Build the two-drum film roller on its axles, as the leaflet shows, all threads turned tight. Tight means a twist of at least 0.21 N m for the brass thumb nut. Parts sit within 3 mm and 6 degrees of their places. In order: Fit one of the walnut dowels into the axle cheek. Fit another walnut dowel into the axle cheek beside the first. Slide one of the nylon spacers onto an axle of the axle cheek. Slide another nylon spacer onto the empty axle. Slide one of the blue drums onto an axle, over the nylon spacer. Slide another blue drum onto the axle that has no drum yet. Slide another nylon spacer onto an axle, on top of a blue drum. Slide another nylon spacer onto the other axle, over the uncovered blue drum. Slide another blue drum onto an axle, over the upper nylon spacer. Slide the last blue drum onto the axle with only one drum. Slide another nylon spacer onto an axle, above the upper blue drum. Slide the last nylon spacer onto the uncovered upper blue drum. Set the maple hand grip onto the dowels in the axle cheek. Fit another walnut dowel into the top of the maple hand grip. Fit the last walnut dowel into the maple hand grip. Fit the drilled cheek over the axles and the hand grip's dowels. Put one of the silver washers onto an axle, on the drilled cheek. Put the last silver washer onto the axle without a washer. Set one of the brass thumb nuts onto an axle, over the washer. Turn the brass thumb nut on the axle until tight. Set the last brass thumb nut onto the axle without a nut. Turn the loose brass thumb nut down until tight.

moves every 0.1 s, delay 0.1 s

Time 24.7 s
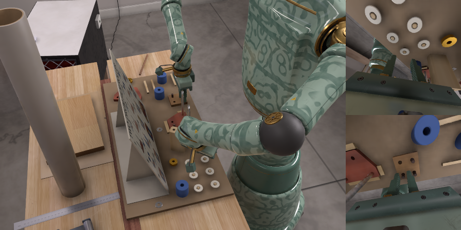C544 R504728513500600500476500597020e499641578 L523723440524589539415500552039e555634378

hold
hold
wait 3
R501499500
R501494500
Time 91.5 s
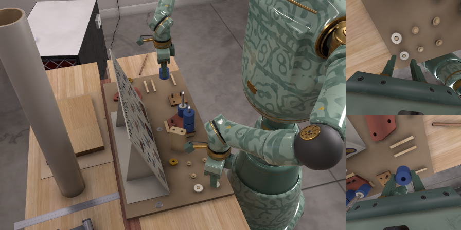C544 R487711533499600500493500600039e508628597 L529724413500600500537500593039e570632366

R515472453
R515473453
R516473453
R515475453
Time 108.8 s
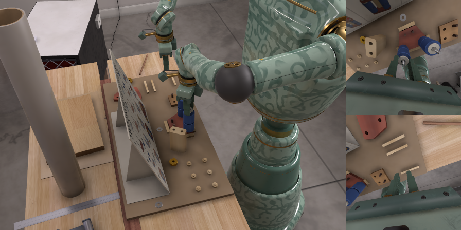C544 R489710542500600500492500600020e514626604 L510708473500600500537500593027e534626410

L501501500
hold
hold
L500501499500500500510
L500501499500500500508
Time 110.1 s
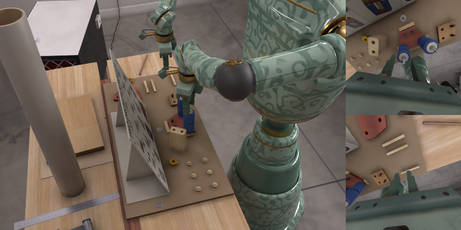C544 R489710542500600500492500600020e514626604 L510702473500600500537500593042e534622409

L490490476500499500500
L485504467500498500500
L484515466
L486519470
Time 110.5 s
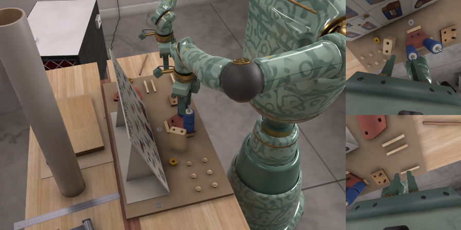C544 R489710542500600500492500600020e514626604 L506698464500600500535500594042e537619402

L490518477499499500500
L493512485
L496507492
hold
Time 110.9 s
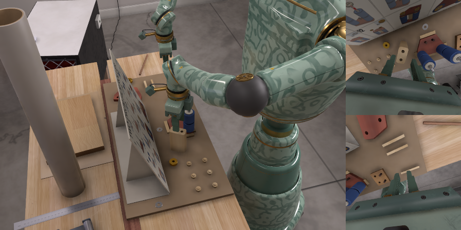C544 R489710542500600500492500600020e514626604 L501705453500600500534500594042e539625398

hold
hold
L501505500
L501511501
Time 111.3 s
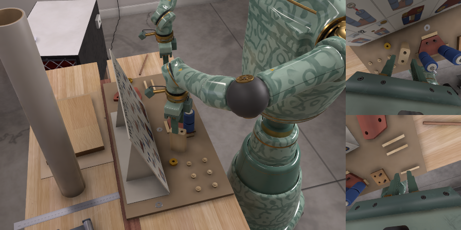C544 R489710542500600500492500600020e514626604 L501706453500600500534500594042e539625397

L501519501
L500522500501501500500
L500519500
L500512500500500500500
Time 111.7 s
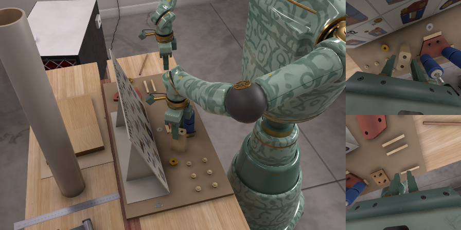C544 R489710542500600500492500600020e514626604 L501714453500600500535500594042e539630398

L501506500
hold
hold
L500499500
L500499500500500500460
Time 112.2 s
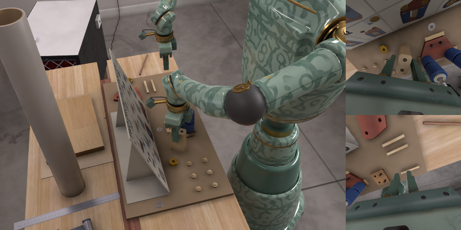C544 R489710542500600500492500600020e514626604 L501716453500600500535500594042e539632399

L500499500500500500460
L501500500500500500460
hold
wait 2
L500497500
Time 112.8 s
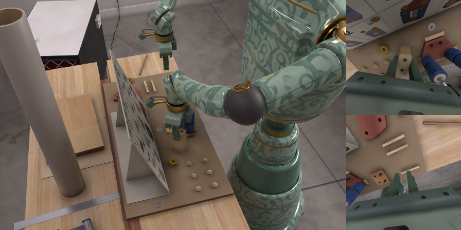C544 R489710542500600500492500600020e514626604 L501716453500600500535500594028e539632399

L500491500
L500486501500501500500
L500486502500503500500
L499489505500507500500
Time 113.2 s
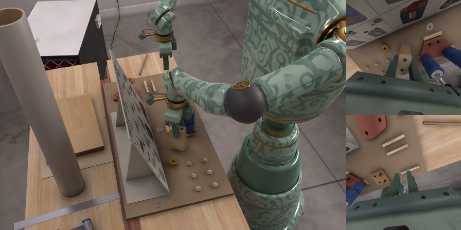C544 R489710542500600500492500600020e514626604 L501712453500600500536500593028e539630399

L498492508500511500500
L497493511500514500500
L497493515500517500500
L496493517500518500500
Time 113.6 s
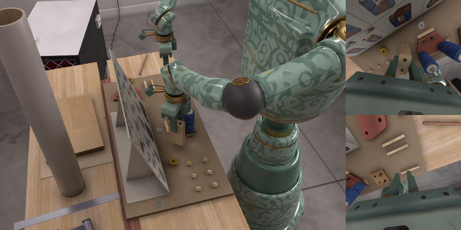C544 R489710542500600500492500600020e514626604 L500709457500600500551500586028e538629400

L496493519500519500500
L496494519500519500500
L496494519500519501500
L496495519500518501500
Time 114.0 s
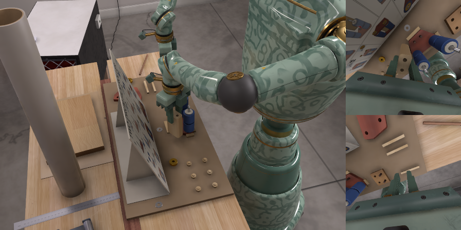C544 R489710542500600500492500600020e514626604 L498707465500600500573500568028e535629406

L497496519500518500500
L498497520500518500500
L499497520500518500500
L499499518500518500500
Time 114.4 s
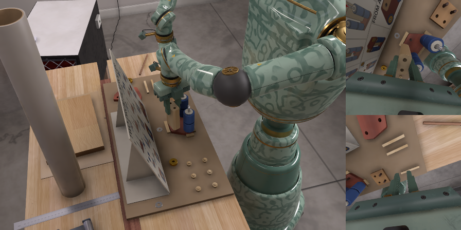C544 R489710542500600500492500600020e514626604 L496705473500600500589500546028e533631413

L500502517500516500500
L502503514500513500500
L502502509500509501500
L501501504501505501500
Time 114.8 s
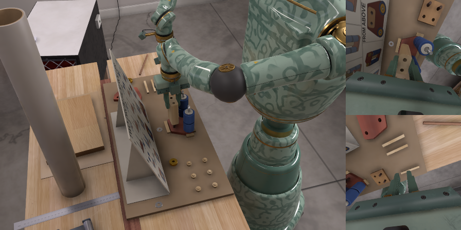C544 R489710542500600500492500600020e514626604 L497706480500600500597500526028e532633419

hold
hold
hold
L500502500499500500500
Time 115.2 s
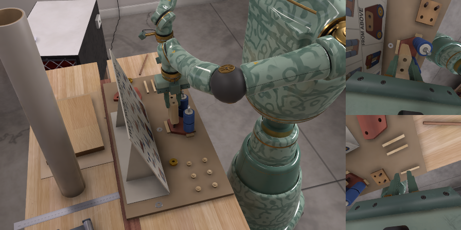C544 R489710542500600500492500600020e514626604 L497706480500600501597500523028e532634419

L499504499
L499505499
L500505500
L500506500
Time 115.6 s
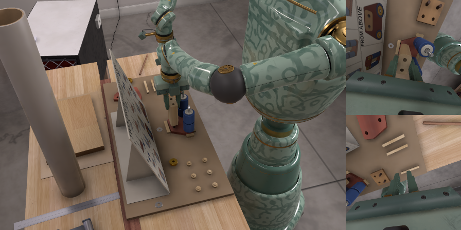C544 R489710542500600500492500600020e514626604 L496708480500600500597500523028e532635420

L500507500
L501507500
L501506500
L500506500
